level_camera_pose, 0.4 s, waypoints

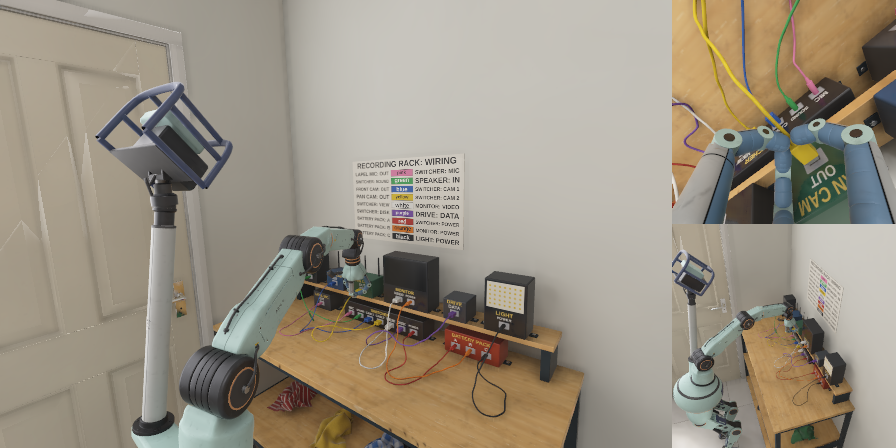R 58 492 1294, 6 98 21, 37 -22 90, 5, tips 0 -2 131, 14 8 133, -11 5 131. Base. Camera 628, -1 15 99, 100 5 0
R514623573506598521537478590005t500500500i500500500m500500500 B500500500

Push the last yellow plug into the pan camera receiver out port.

R516624575506598520537479590000t500501499i495498497m503500498
